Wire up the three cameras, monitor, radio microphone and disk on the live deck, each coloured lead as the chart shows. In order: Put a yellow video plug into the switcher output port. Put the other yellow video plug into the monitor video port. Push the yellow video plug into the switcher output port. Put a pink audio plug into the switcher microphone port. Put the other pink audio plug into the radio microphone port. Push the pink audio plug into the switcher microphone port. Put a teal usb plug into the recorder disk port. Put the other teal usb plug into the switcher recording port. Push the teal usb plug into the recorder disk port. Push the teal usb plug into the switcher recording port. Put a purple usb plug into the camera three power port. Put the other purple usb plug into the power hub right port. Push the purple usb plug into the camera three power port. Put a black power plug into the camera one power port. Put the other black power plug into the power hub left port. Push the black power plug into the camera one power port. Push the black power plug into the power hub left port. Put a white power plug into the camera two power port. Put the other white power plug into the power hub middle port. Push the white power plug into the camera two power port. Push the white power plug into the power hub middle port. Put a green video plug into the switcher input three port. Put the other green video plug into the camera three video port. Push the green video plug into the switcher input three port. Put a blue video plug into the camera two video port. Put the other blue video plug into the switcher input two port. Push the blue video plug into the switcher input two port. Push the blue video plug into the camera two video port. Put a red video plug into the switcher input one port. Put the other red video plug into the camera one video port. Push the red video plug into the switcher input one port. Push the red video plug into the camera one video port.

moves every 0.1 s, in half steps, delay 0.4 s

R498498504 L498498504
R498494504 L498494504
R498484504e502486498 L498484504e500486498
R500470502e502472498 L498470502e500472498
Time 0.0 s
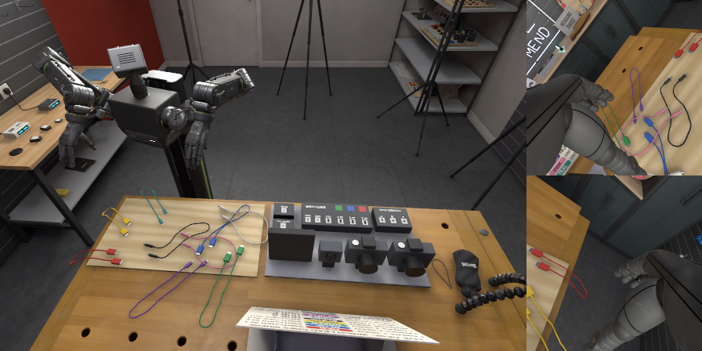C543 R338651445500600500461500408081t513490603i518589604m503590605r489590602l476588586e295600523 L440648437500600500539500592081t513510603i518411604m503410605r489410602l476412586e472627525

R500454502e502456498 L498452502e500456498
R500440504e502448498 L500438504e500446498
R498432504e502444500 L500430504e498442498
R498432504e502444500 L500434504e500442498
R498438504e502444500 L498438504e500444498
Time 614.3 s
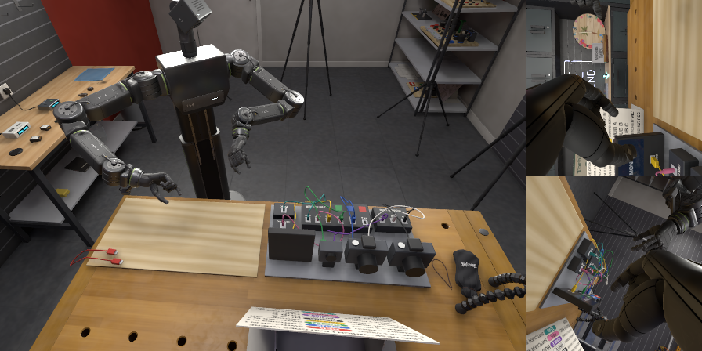C543 R412675417568543441564505577025t512513605i513566605m505537562r492534555l482533550e318631474 L469678455544571445564518574025t513487604i513435606m505464562r491466556l482467550e518662547

B463438520
B465440520
B467442519
B468445518
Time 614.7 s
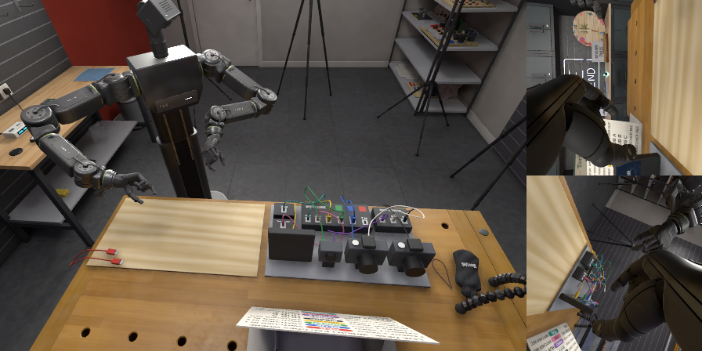C543 R390675418572543445559505581025t512513605i513566605m505537562r492534555l482533550e293631469 L445678460548571448560518578025t513487604i513435606m505464562r491466556l482467550e488662555

B470449517
B472453516
B474456514
B476460513
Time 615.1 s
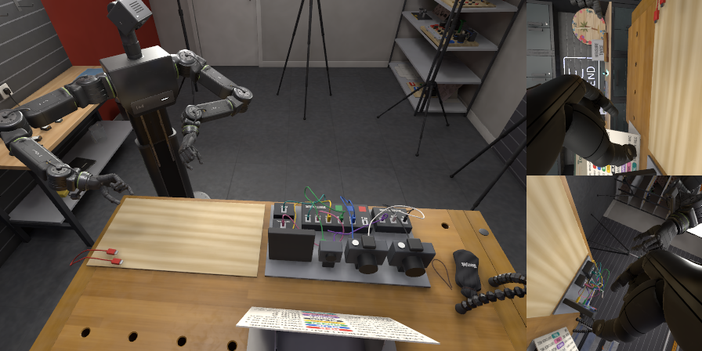C543 R373675418574543448555505583025t512513605i513566605m505537562r492534555l482533550e276631465 L426678462550571450556518581025t513487604i513435606m505464562r491466556l482467550e468662559

B478464512
B481468511
B484473509
B487478507
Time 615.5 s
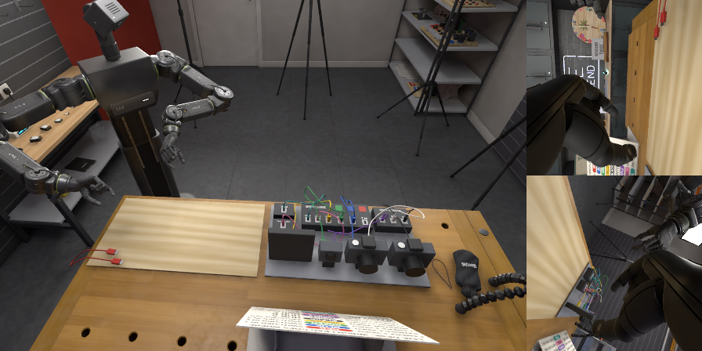C543 R358675417576543452551505586025t512513605i513566605m505537562r492534555l482533550e259631459 L409678463552571452552518583025t513487604i513435606m505464562r491466556l482467550e446662562

B489482506
B492486505
B495492503
B498496501
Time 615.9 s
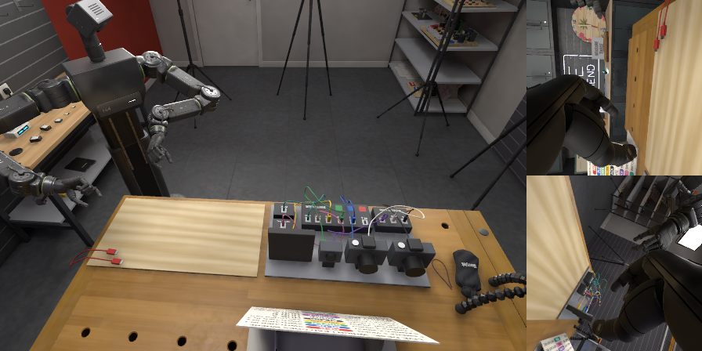C543 R347675416578543454549505587025t512513605i513566605m505537562r492534555l482533550e245631454 L396678464554571454549518585025t513487604i513435606m505464562r491466556l482467550e428662564

B500495501
B501488503
B502479505
B502469508
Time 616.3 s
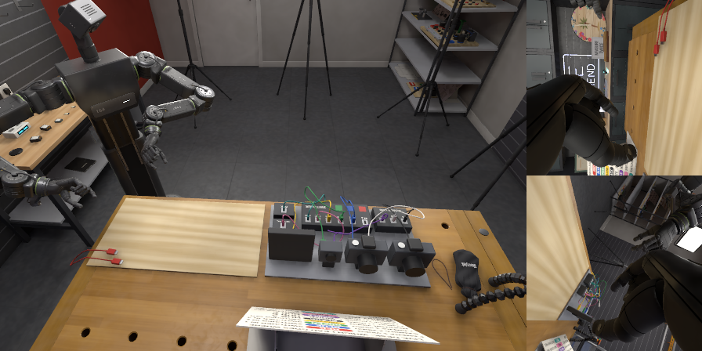C543 R344675415578543455548505588025t512513605i513566605m505537562r492534555l482533550e241631453 L393678464554571455549518586025t513487604i513435606m505464562r491466556l482467550e423662564

B503461510
B503453512
B504447513
B505442515
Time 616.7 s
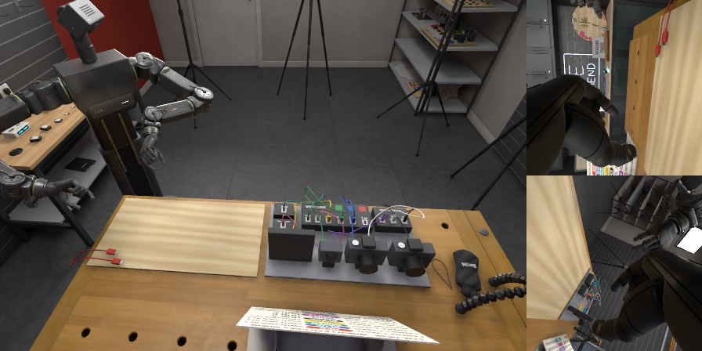C543 R343675413579543456547506588025t512513605i513566605m505537562r492534555l482533550e239631449 L391678461554571455548518586025t513487604i513435606m505464562r491466556l482467550e420662562

B506439515
B505436516
B505435516
B505435517
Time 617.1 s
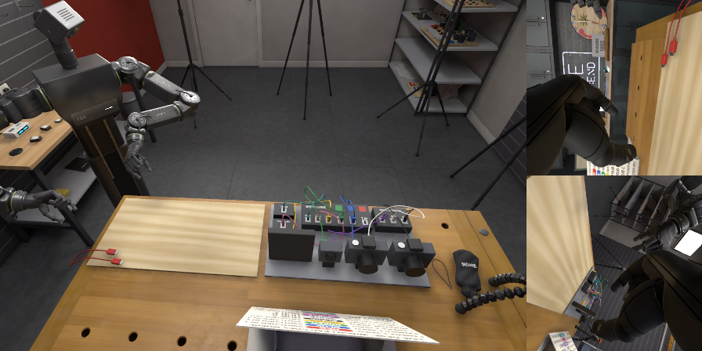C543 R333675399580543458544505590025t512513605i513566605m505537562r492534555l482533550e230631435 L380678450556571457545518588025t513487604i513435606m505464562r491466556l482467550e407662552

B505437516
B505440515
B505445513
B504451512
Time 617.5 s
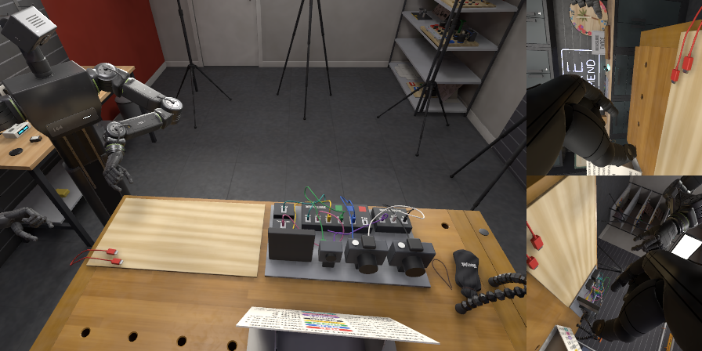C543 R322675382582543462540505592025t512513605i513566605m505537562r492534555l482533550e218631413 L367678434558571460541518590025t513487604i513435606m505464562r491466556l482467550e390662538

B503459511
B502466509
B502475506
B501484504
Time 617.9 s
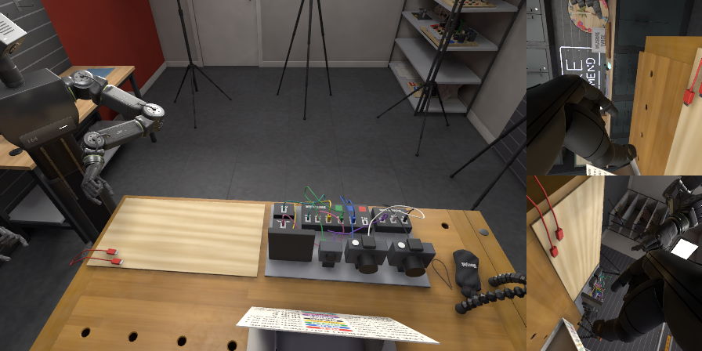C543 R312676363584543466535505593025t512513605i513566605m505537562r492534555l482533550e205631387 L354678418560571462537518591025t513487604i513435606m505464562r491466556l482467550e371662522

B501493502
hold
hold
hold
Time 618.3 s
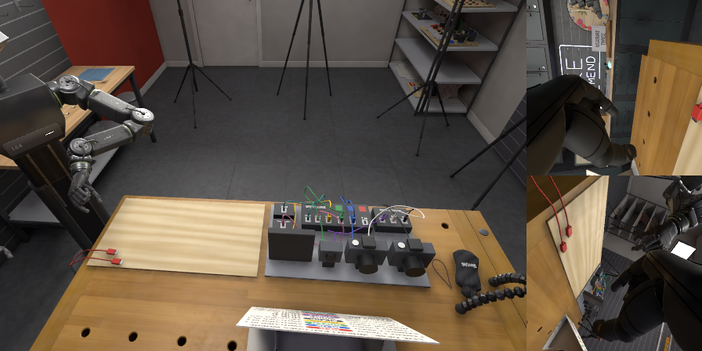C543 R308675356584543468533505594025t512513605i513566605m505537562r492534555l482533550e201631377 L349678411561571464535518592025t513487604i513435606m505464562r491466556l482467550e364662515

hold
hold
L498520494502496498500
L498544490504494496500
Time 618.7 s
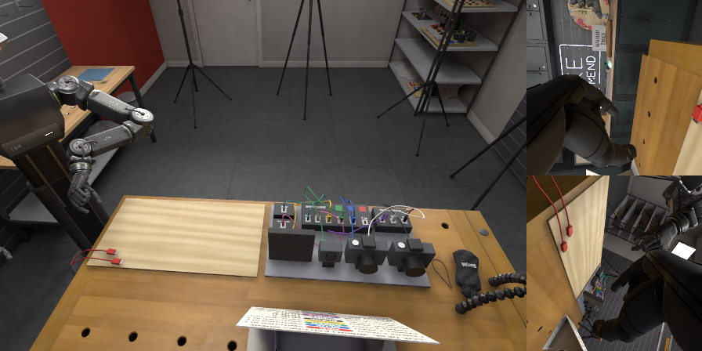C543 R309675356584543468533505594025t512513605i513566605m505537562r492534555l482533550e201631377 L350678411560571464535518592025t513487604i513435606m505464562r491466556l482467550e364662515

L496576480508490494500
L494598472512486492500
L492612464514484492500
L490622462514482492500
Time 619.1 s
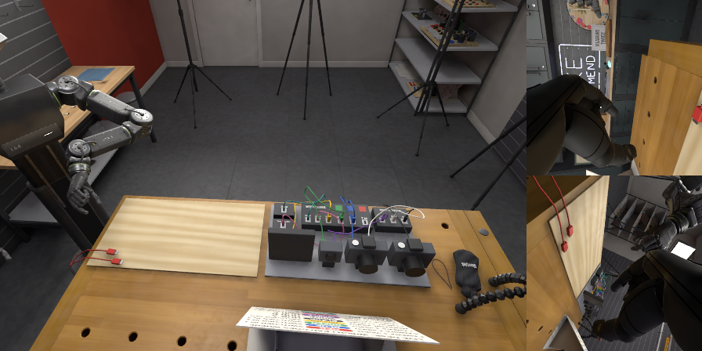C543 R309675356584543468533505594025t512513605i513566605m505537562r492534555l482533550e201631377 L349679410561571464534517592025t513487604i513435606m505464562r491466556l482467550e364662514

L490622464514484490500e446544446
L490616466512484490500e446538446
L492598472510486492500
L494578478508488494500
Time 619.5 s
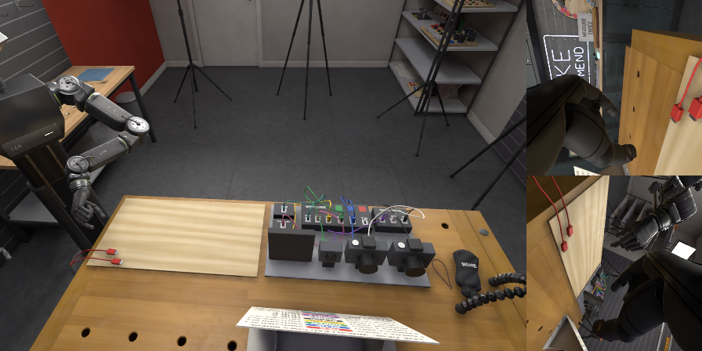C543 R309675356584543468533505594025t512513605i513566605m505537562r492534555l482533550e201631377 L349694406566571474528510596025t513487604i513435606m505464562r491466556l482467550e359669509

L496548488
hold
hold
hold
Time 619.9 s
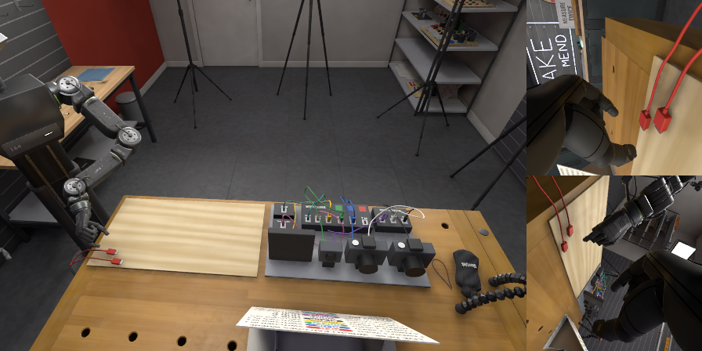C543 R309675356584543468533505594025t512513605i513566605m505537562r492534555l482533550e201631377 L348712400571569484519502598025t513487604i513435606m505464562r491466556l482467550e350675500

hold
R500498504
L502506502t500497500i499504499
L504516500t501489499i501511498m500500499r500500498l500500499
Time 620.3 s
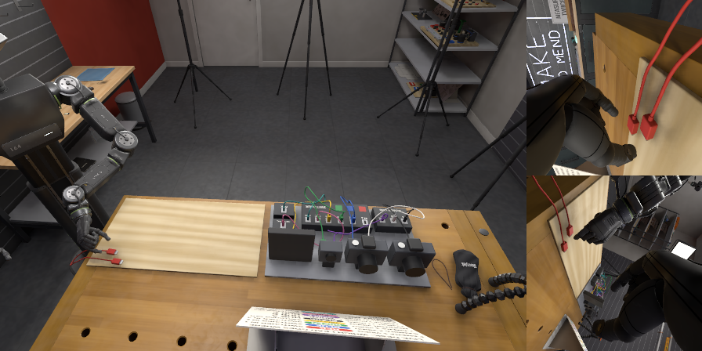C543 R309675356584543468533505594025t512513605i513566605m505537562r492534555l482533550e201631377 L348717399572568487517500599025t513487604i513435606m505464562r491466556l482467550e347678498

L506530500t500496500i500504500m500499500r500501500l500501500
L508540500t500501500i500498500m500500501
L508538502m500500501r500500501l500500501
Li499497500
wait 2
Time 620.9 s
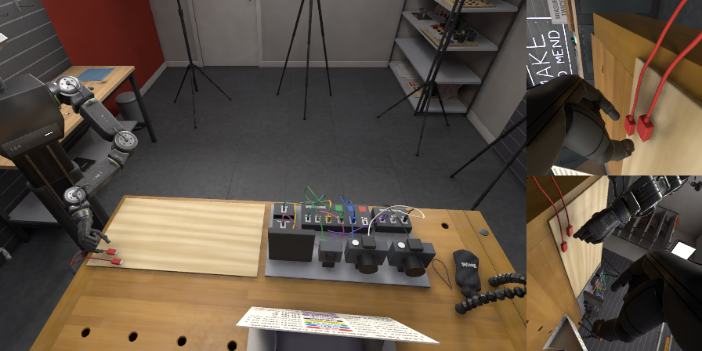C543 R309675356584543468533505594025t512513605i513566605m505537562r492534555l482533550e201631377 L348719399572568487517500599015t513480604i514442605m505464561r492466555l482467549e346678497

hold
L500508502t500497500i500502500
L500514502t500494500i500505500
L500516502
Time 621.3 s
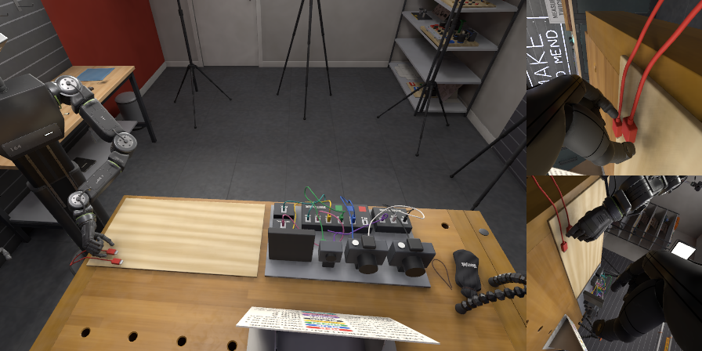C543 R309675356584543468533505594025t512513605i513566605m505537562r492534555l482533550e201631377 L349724399572568487517500599022t513484604i513437605m505464562r492466556l482467550e345680498

Lt500495500i500505500
Lt500496500i500505500
Lt500496500i500505500
Lt500496500i500505500
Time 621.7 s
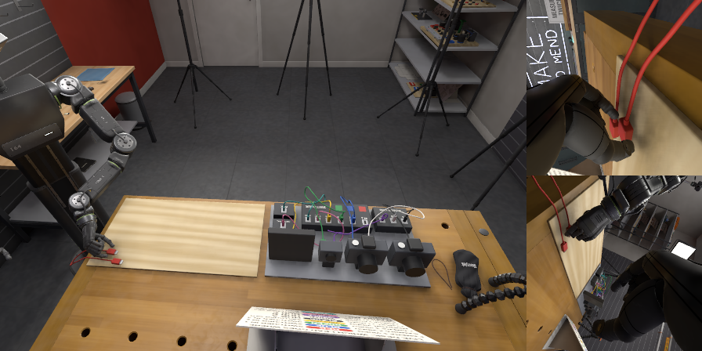C543 R309675356584543468533505594025t512513605i513566605m505537562r492534555l482533550e201631377 L349726399572568487517500599015t513480604i513441605m505464562r492466556l482467550e344680498

Lt500496500i500505500
Li500504499
Lt501491497i501509497m500500498r500500498l501500498
Lt502484494i503515494m500500497
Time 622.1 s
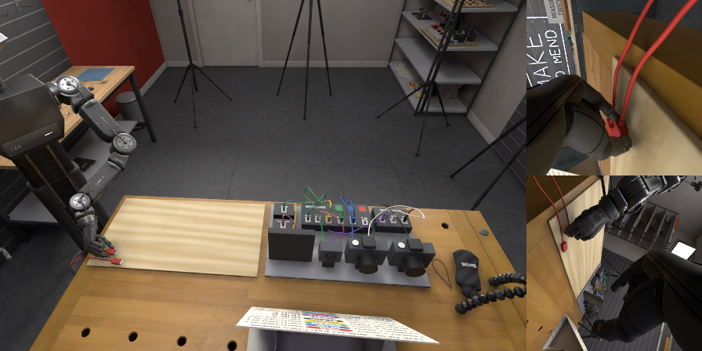C543 R309675356584543468533505594025t512513605i513566605m505537562r492534555l482533550e201631377 L349726399572568487517500599009t512476605i513445606m505464562r492466556l482467550e344681498

Lt502483494i503516494r500500497l501500498
Lt501489497i501510497m500500497l501500498
Lt501493498i501507498r500500498
Lm500500497r500500498l500500498
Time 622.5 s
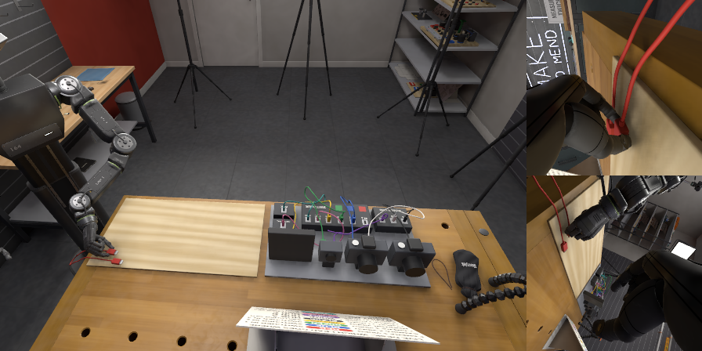C543 R309675356584543468533505594025t512513605i513566605m505537562r492534555l482533550e201631377 L349726399572568487517500599007t512475604i513447605m505464561r492466554l482467549e344681498

Lr500500498l500500498
Lm500500497r500500498l500500498
hold
R508504508500498502500 L502492504m500500498r500500498l500499498
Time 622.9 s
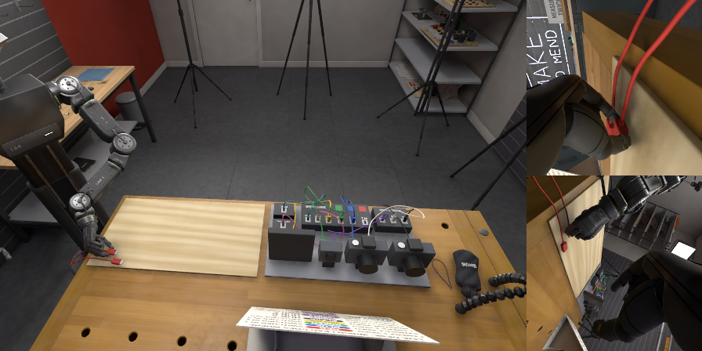C543 R309675356584543468533505594025t512513605i513566605m505537562r492534555l482533550e201631377 L349726399572568487517500599008t512475604i513447605m505463558r492466552l483467547e344681498

R524514516502498504500 L506480504
R548528528504494508500 L516468510m500499498r500499498
R570542543506492512500 L528460520502500500500
R586552551508490516500 L542460534
R594558557508490518500 L550462546
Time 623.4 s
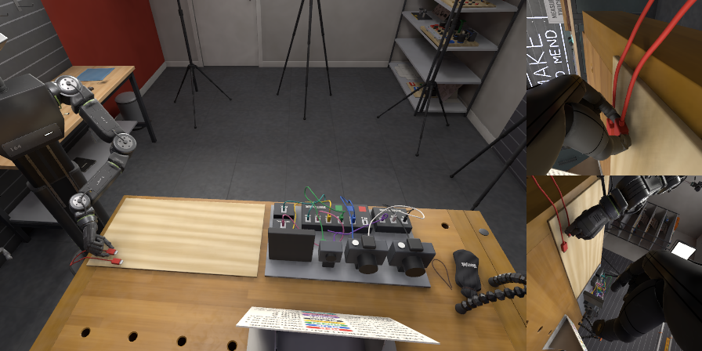C543 R310676356584543468533505594025t512513605i513566605m505537562r492534555l482533550e202631376 L349725399572568487517500598008t513475604i513447605m505463554r492466549l482466544e344680498

R598560559508490518500 L554466556t502491498i501508498r500499499l500499499e546476552
R598560561508490518500 L554470562t502489497i501510497e546476558
R598562561508490518500 L550476564t501487496i501512496e542476562
R598564561508490518500 L545480566t501486496i502514495r499499499
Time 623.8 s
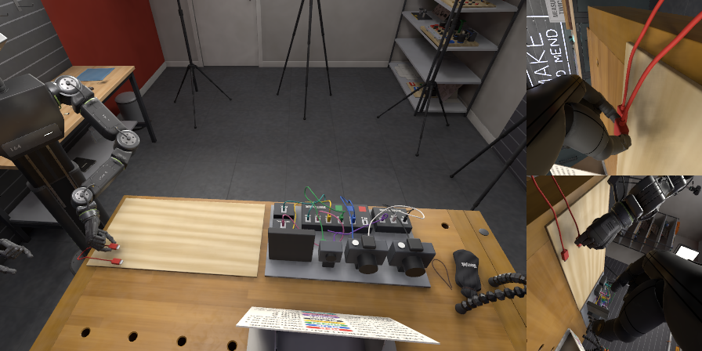C543 R320683362583550473529504596025t512513605i513566605m505537562r492534555l482533550e211632374 L354720402572568488517500598008t513475604i513447605m505462553r492466548l482466544e348678500

R594568563506490516500 L540484562t502484495i503516494
R588574565506492514500 L534488554t501486495i502514495
R577578567 L524492540t501484494i502516494
R568580565502498506500 L514496524t501490497i501510497
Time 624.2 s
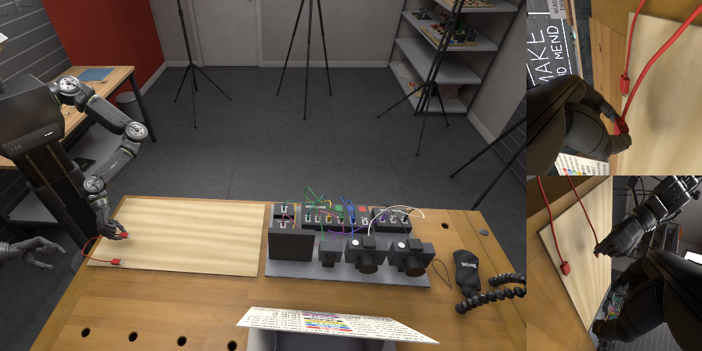C543 R337694372578560482522502598025t512513605i513566605m505537562r492534555l482533550e234635373 L363715412572568487518500598008t513475604i513447605m505462553r492465547l482465543e356674512

R554576558 Lt500493498i501507498
R540564550
R526546536500500500500
hold
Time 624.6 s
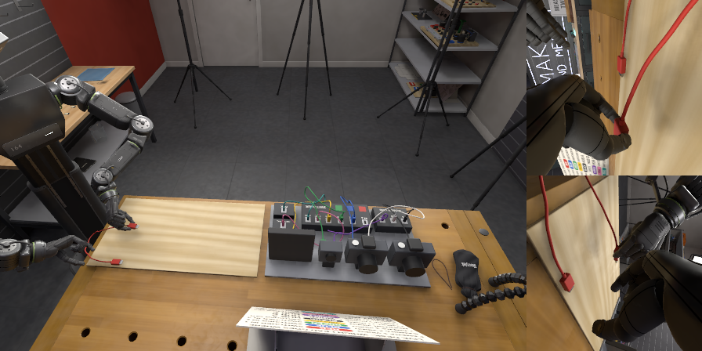C543 R349705381575565486518500598025t512513605i513566605m505537562r492534555l482533550e247640376 L367714419572568488517500598007t513474604i513447605m505462553r491464547l482465543e359673518

R504510510
R500502504
hold
L498498502
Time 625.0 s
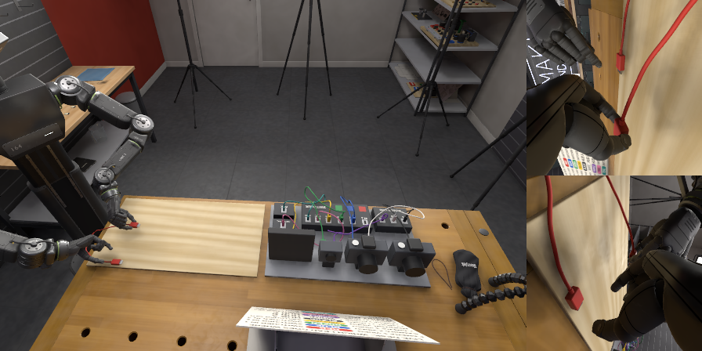C543 R356715388574566487518500598025t512513605i513566605m505537562r492534555l482533550e256647380 L368714420572568488517499598008t513475604i513447605m505462553r491464547l482465543e359672520

hold
hold
R498498500
L498498500
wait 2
L498498502
hold
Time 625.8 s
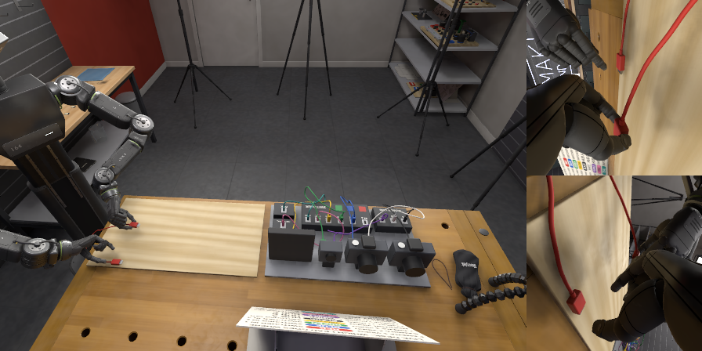C543 R356716389574566487518500598025t512513605i513566605m505537562r492534555l482533550e257649381 L367714420572568488517499598008t513475604i513447605m505462553r491464547l482465543e359672520

hold
R498510500500492500500t500501500i500498500
R500524496500486498500
R504538494500480498500i500499500
R504544496500482498500
R502534498500486500500
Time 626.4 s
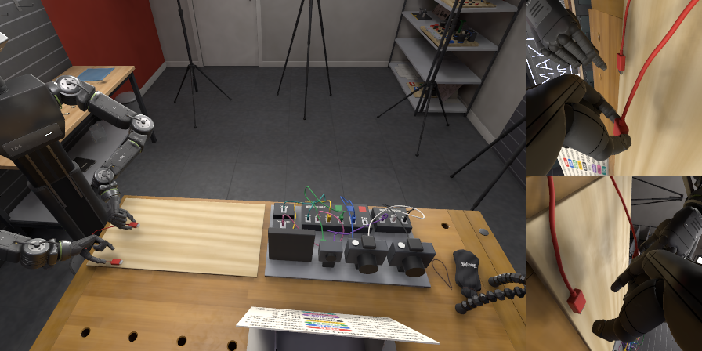C543 R356716389574566487518500598025t512513605i513566605m505537562r492534555l482533550e257649381 L367714420572568488517499598008t513475604i513447605m505462553r491464547l482465543e359672520

hold
R498506502
hold
hold
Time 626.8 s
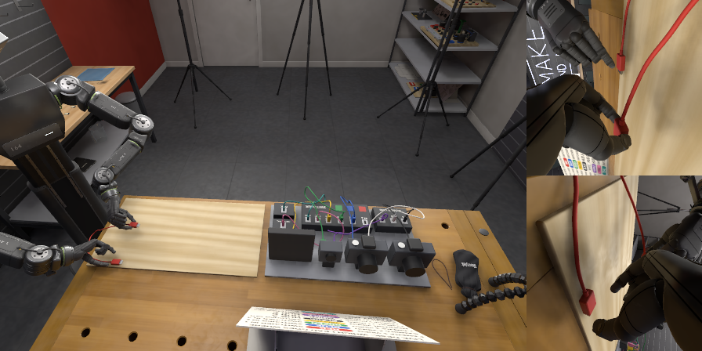C543 R357721388575565493509500600024t512514604i513564605m505537562r492534555l482533550e261654385 L367714420572568488517499599008t513475604i513447605m505462553r491464547l482465543e359672520

hold
R498508502t500505500i500495500
R498516502
Rt500505500i500495500
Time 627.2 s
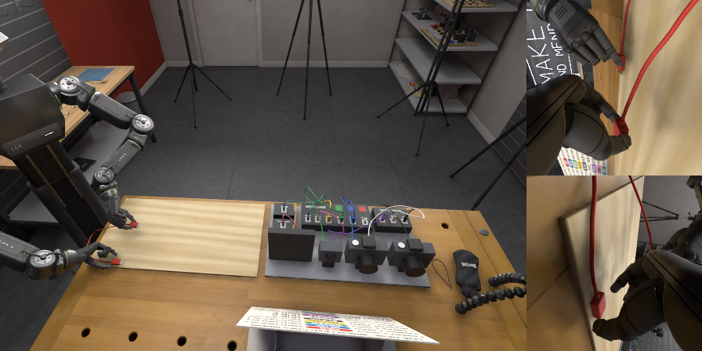C543 R357724388576565496506500600024t512514604i513564605m505537562r492534555l482533550e264656387 L367714420572568488517499598008t513475604i513447605m505462553r491464547l482465543e359672520

R498508502t500504500i500495500
Rt500504500i500495500
Rt500504500i500495500
Rt500505500i500495500
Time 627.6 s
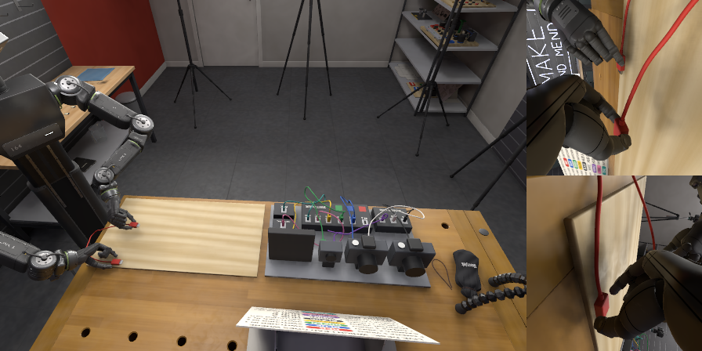C543 R357726388576565496506500600017t512519605i513560605m505537562r492534555l482533550e264657388 L367714420572568488517499598008t513475604i513447605m505462553r491464547l482465543e359672520

Rt500504500i500495500
R498498502t500502500
Rt501507498i501493498m500500499r500500499
Rt501514495i502486495m500500497r500500498l500500498
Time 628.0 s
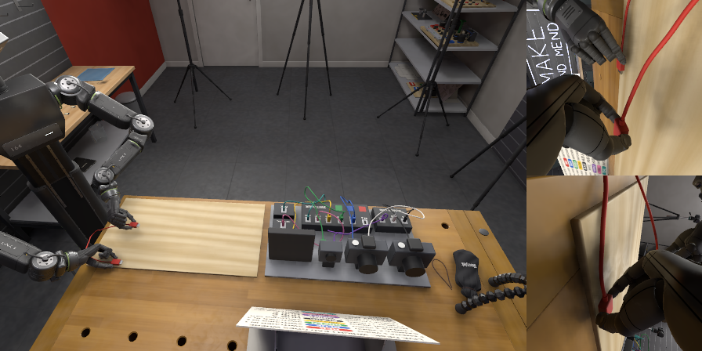C543 R357726388576565496506500600011t513523605i513555605m505537562r492534555l482533550e264658388 L367714420572568488517499598008t513475604i513447605m505462553r491464547l482465543e359672520

Rt502520493i503481492r500500497l501500498
Rm500500497
Rt502520493m500500497r500500498l501500498
Rr500500498
Rm500500497r500500498l500500498
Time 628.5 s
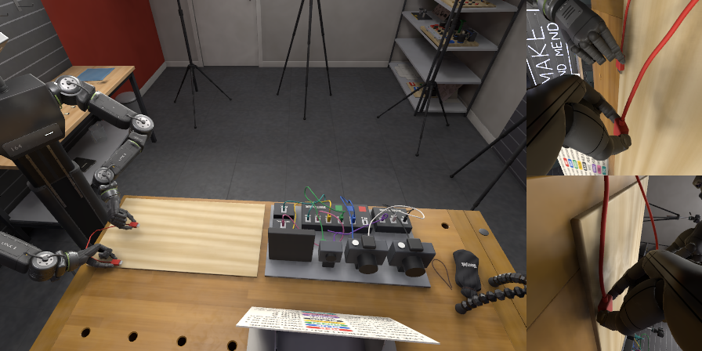C543 R357726388576565496506500600007t513525604i513552605m505537560r492534554l482533549e264658388 L367714420572568488517499598008t513475604i513447605m505462553r491464547l482465543e359672520

hold
Rm500500498r500500498l500500498
R498492502m500500498r500500498 L498492502
R498480502 L498480502
R498462502 L498460502498500500500
R496444502m500501498r499501499l500501499 L498440502498500502500
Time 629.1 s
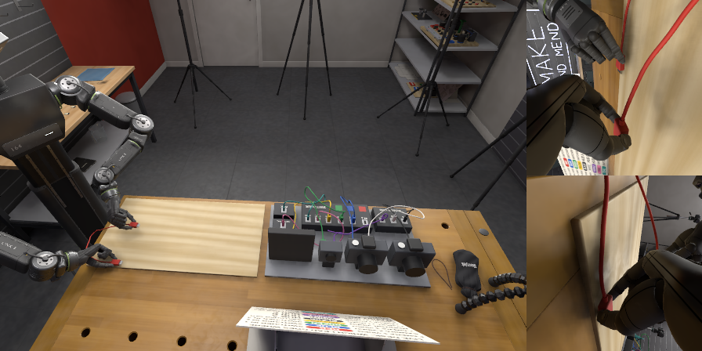C543 R357726388576565496506500600007t513525604i513552605m505537555r492533550l482533546e264658388 L367714420572568488517499598008t513475604i513447605m505462553r491464547l482465543e359672520

R504428502500506494500e480452474 L496426502496498512500
R516414500504514486500 L492418502492496528500
R530406496508526476500 L488420502488494544500
R542402490512536468500i503481493r500501499l500501499 L488422502486492556500
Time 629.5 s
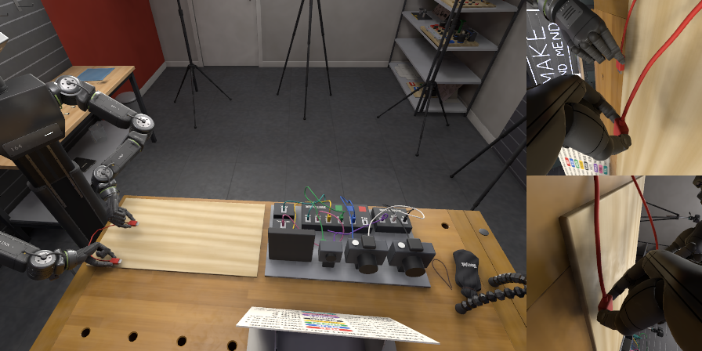C543 R357722388575565496506500600007t513525604i513552605m505537554r492534549l482533544e263655386 L367709420572568487517500598008t513475604i513447605m505462553r491464547l482465543e360671520

R544400482514546462500 L486428502486490562500t500492498i502509497
R542396472516552462500 L486428502486490564500t500490497i502511496e518468512
R530394458516558464500 L486430504487488566500t500488497i502513496
R516392448516560470500 L486430504487488566500t500490497i501510497
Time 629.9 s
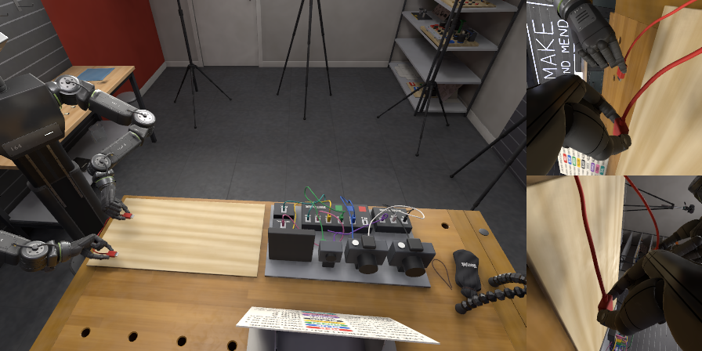C543 R360710387580560490514497599007t513525604i513552605m505538552r491534548l482534544e260649382 L366699420561578486515507599008t513475604i513447605m505462553r491464547l482465543e362667521

R498394442516562476500 L486430504489486566500t502488496i502512496
R482396438516562482500 L486430502491486566500t502486496i502514495
R466400438516560490500 L486430502494484564500t502488497i502512496
R450406438516558496500 L486430502494484564500t501493499i501507498
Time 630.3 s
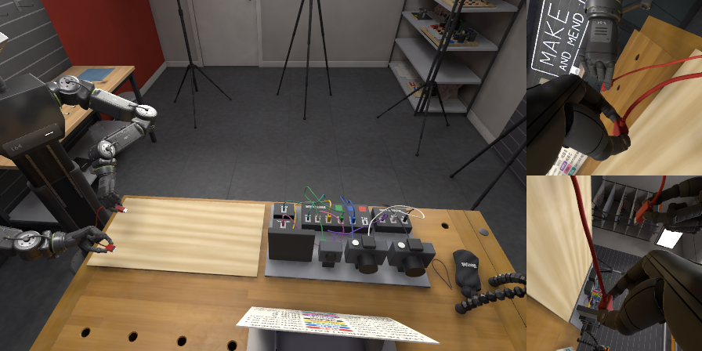C543 R367694382584546472539483590007t513525604i513552605m505538552r492535547l482535543e253650380 L363688420532593482504518598008t512475604i513447605m505462553r491464547l482465543e365662523

R434414443516554504500 L484430504494482564500
R420422453516550512500 L484430504494480564500
R406430465516544520500 L482432504494478564500t502492498
R396438477514538526500 L482432502492478562500
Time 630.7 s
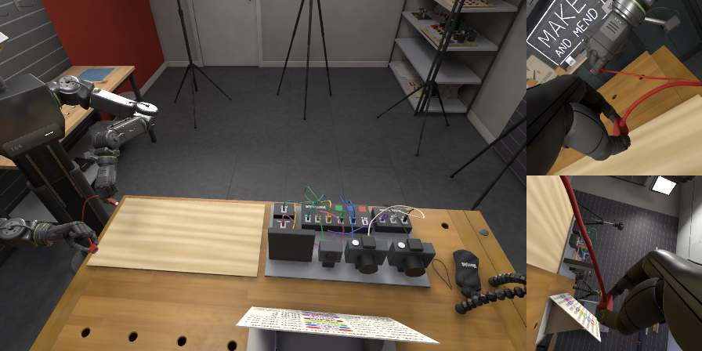C543 R364676370573543446567471568007t513525604i513552605m505538552r492535547l482535543e243649376 L360677420495597478487521597008t512475604i513447605m505462553r491464547l482465543e367659524

R390448489512530532500 L482436502492478560500
R390456499510522534500 L482438502490478558500
R398464509508516534500 L484444504490478554500
R412472513504510530500t501519494i504481492r500501499l500501500 L486452504492482546500
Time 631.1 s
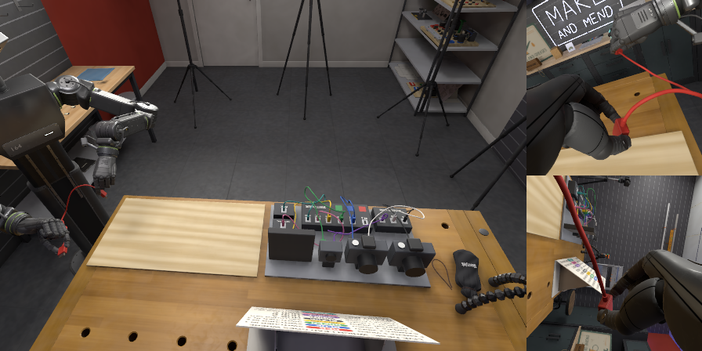C543 R350664363553553434584472546007t513525604i513552605m505538552r492535547l482535543e233637373 L356666420465590472469517594008t512476605i513447605m505462553r491464547l482465543e367658524

R434480513504506522500 L490466504494486534500
R462488510502502514500 L494480502
hold
Rt506519493
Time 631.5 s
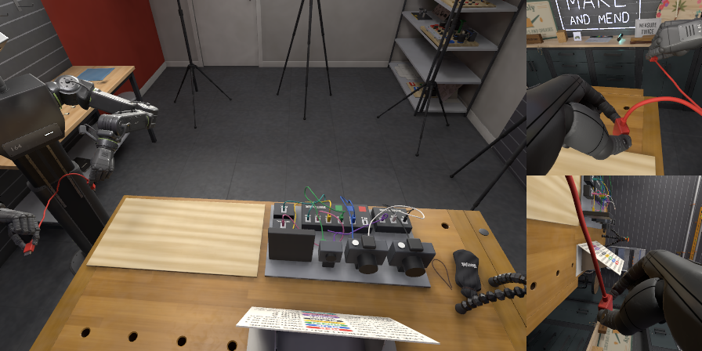C543 R333658363536563432592486536007t513525604i514552606m505538552r492535547l482535543e222626372 L353656420445574462454511588008t513475604i513447605m505462553r491464547l482465543e366660525

R498500502
Rt509519494
hold
R498498502
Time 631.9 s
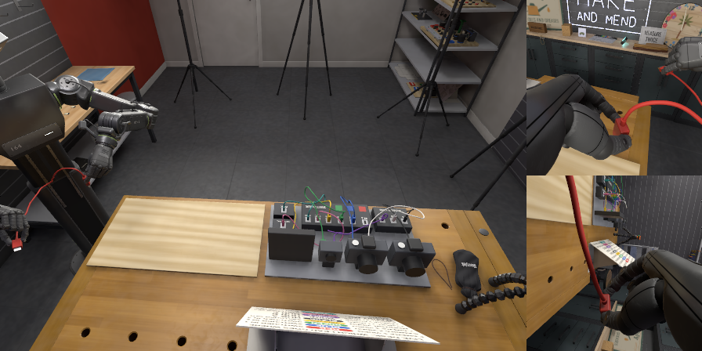C543 R328657364532566432593491535006t508526604i519551605m505538552r492536547l482536543e219624373 L352654419440569459450508586008t513475604i513447605m505462553r491464547l482465543e366660525

Rt508519493i498481492
hold
hold
Rt508520493i492480491 L498498502
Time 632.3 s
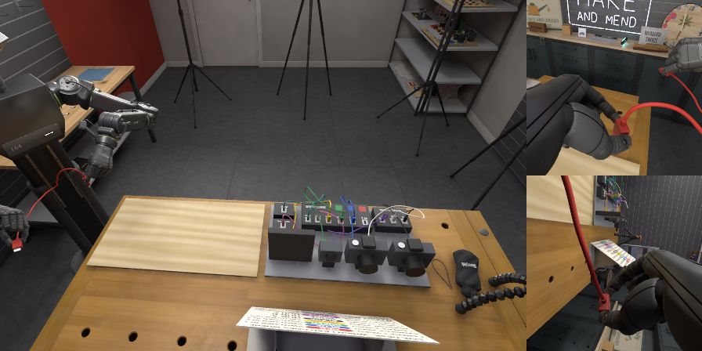C543 R328657364532566432593491535006t511525604i519551605m505538552r492536547l482536543e219624373 L352654419440569459450508586008t513475604i513447605m505462553r491464547l482465543e366660525

hold
Rt510519493
Ri500481492
Rt501520493i502484494
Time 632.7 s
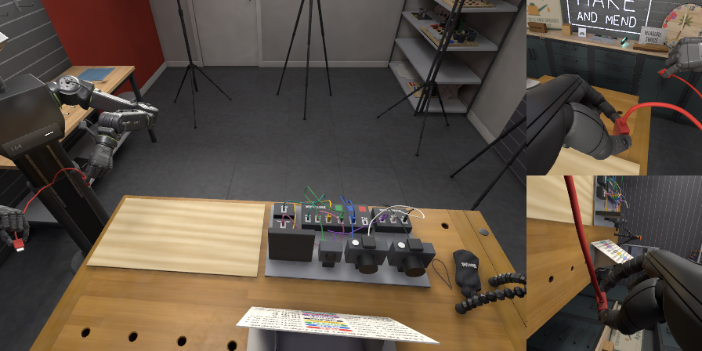C543 R328657363532566432593491535005t512526604i524550605m505538552r492536547l482536543e219624373 L352654419440569459450508586008t513475604i513447605m505462553r491464547l482465543e366660525

Rt497519493
Rt494518493i503484493
hold
Rt494517494i503482492
